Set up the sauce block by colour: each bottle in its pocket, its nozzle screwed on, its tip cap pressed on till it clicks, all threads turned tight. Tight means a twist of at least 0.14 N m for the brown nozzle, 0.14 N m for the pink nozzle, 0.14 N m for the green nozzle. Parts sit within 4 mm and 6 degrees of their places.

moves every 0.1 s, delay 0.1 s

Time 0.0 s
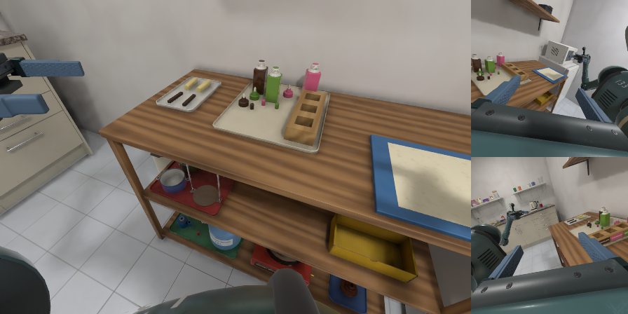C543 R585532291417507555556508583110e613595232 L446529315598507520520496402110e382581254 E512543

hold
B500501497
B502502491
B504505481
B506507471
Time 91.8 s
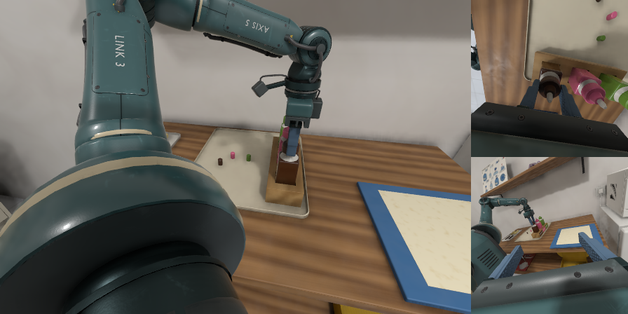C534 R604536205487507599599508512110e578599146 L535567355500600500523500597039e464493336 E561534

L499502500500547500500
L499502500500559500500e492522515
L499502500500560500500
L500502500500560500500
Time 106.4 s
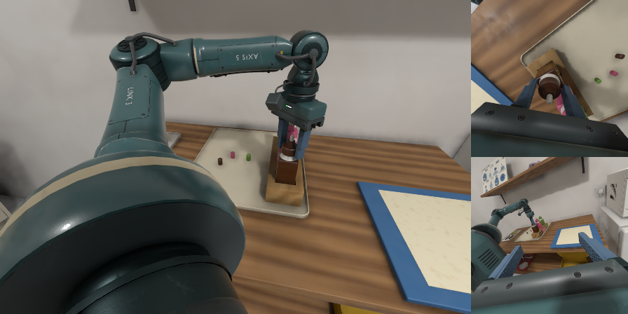C534 R604536205487507599599508512110e578599146 L534568355500600500448500586051e459520350 E561534

L500498500
L500488500
L499476500499498500500e502495499
L496461502498490501500
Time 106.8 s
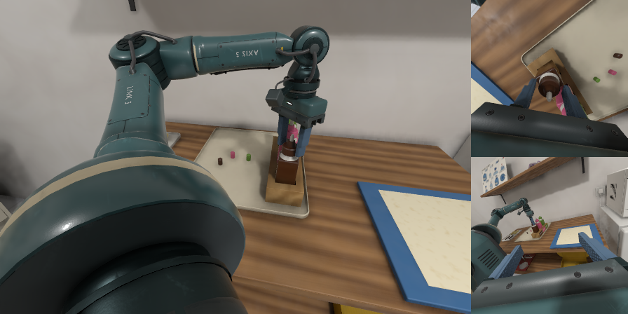C534 R604536205487507599599508512110e578599146 L534565355500600500449500586051e459519350 E561534

L493454506497480502500
L488460509495467502500
L484474511493457503500
L482488513492452504500
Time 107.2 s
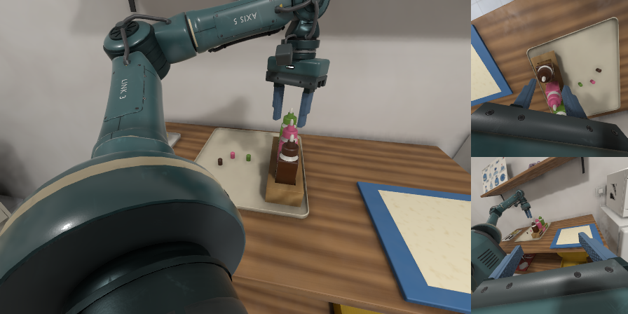C534 R604536205487507599599508512110e578599146 L530549358499600494422503562051e460514348 E561534

L483496513492451504500e489501497
L483500513492450504500e486499495
L483500514493450503500e484502495
L484500514493451500500
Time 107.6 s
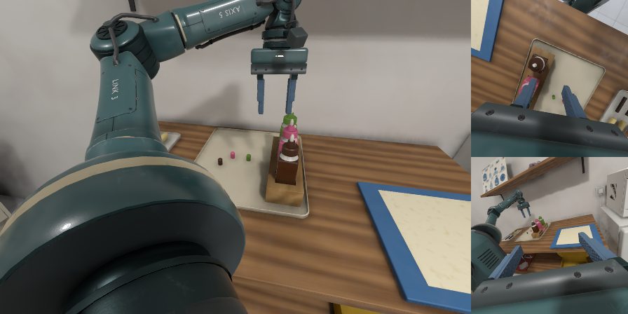C534 R604536205487507599599508512110e578599146 L523547363502598483400502495051e455514347 E561534

L485501514494451496500
L486501515494451494500
L487500516494451494500
L488500516494454495500
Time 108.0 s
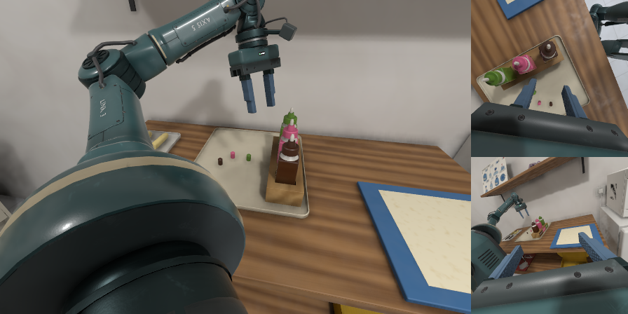C534 R604536205487507599599508512110e578599146 L517546369522596482428504431051e446525347 E561534

L488500515495457496500
Re500500501 L489500513497461496500e505544504
L490499512498466496500e501529500
L488500512499469496500e494519496
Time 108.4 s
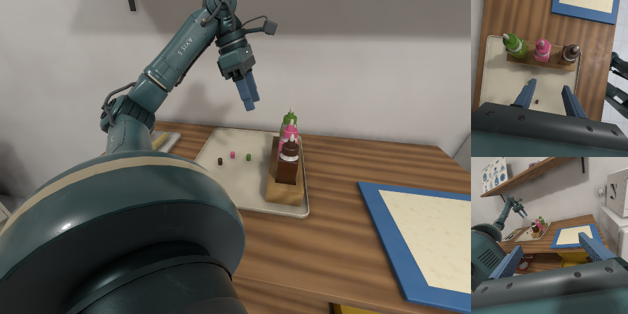C534 R604536205487507599599508512110e578599146 L512546375537593494478502402051e446546349 E561534

L488499514500468495500e495517496
L486499517502461495500e495519495
L484500520504454494500
L481503521504451493500
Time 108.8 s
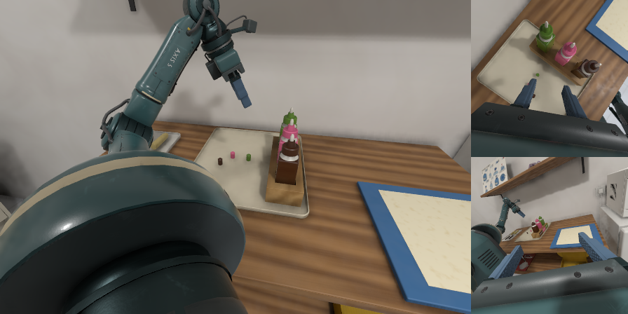C534 R604536205487507599599508512110e578599146 L507546382542589516531503405051e444554347 E561534

L480511520504452493500e493521491
L481528518504455494500e483522484
L483545515503462495500e475523477
L489556510502476496500e477528474
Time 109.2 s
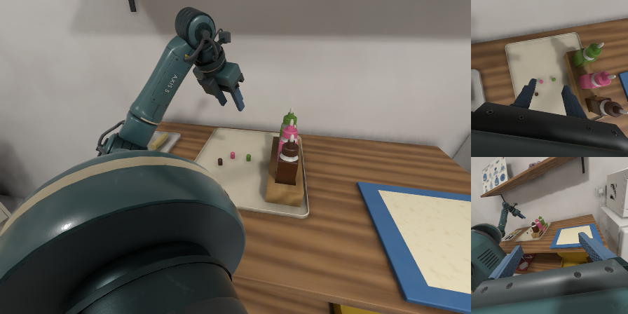C534 R604536205487507599599508512110e578599146 L499554390529584546583501445051e441564343 E561534

L494559505501489498500e482530473
L498557501
L500548499
L500533499500500500500
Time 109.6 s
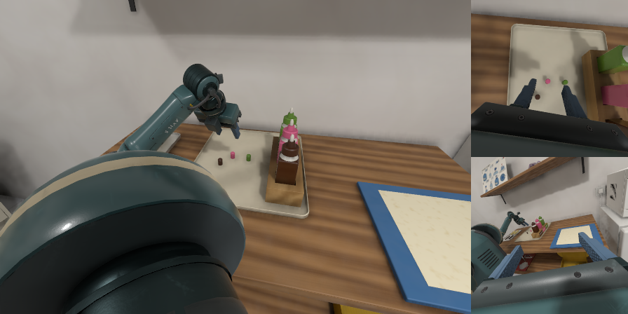C534 R604536205487507599599508512110e578599146 L496578392524583551591499459051e433576332 E561534

L500519500
L500510500
L500505500
hold
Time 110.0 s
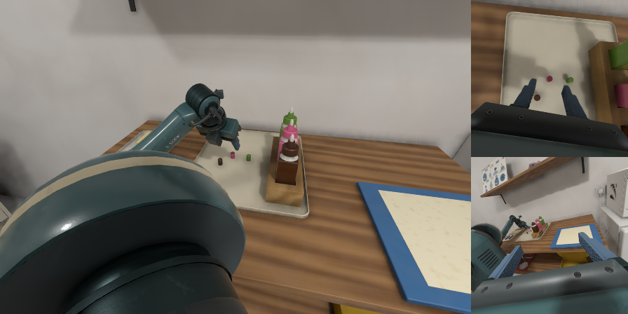C534 R604536205487507599599508512110e578599146 L496585392524583551591499459051e431581327 E561534

hold
L502507504500500501475
L505515508
L507523512500500500500
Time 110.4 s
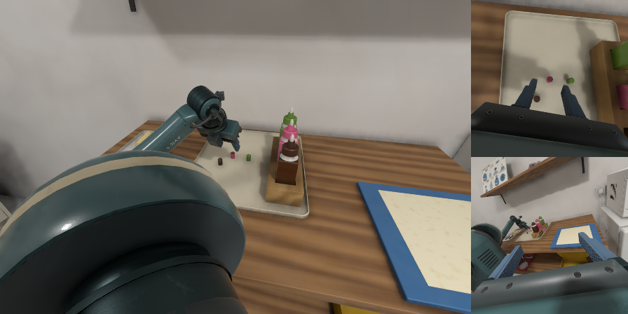C534 R604536205487507599599508512110e578599146 L497587393523583551591500459044e431581327 E561534

L507525513
L506523511
L504517508
L502509505
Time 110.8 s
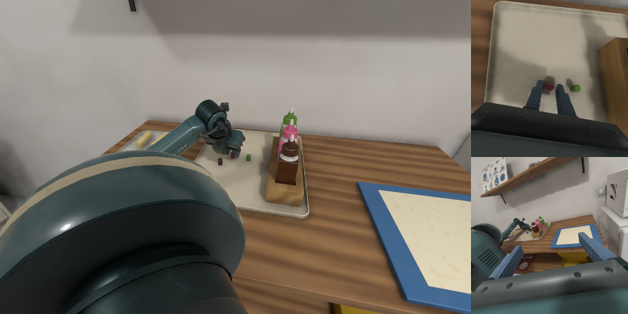C534 R604536205487507599599508512110e578599146 L500597398523583551591500459026e432582327 E561534

hold
hold
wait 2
L500500500500500500474
hold
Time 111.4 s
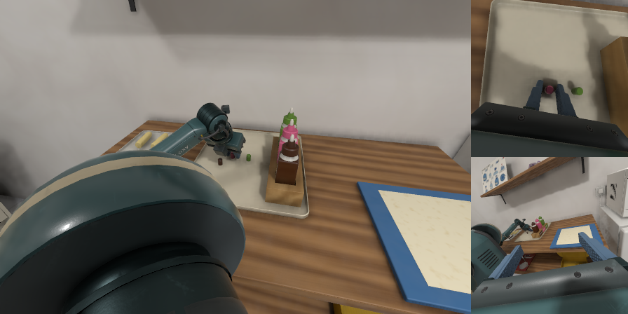C534 R604536205487507599599508512110e578599146 L500598398523583551591500459026e432582327 E561534

hold
hold
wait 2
L500498500
L501490499
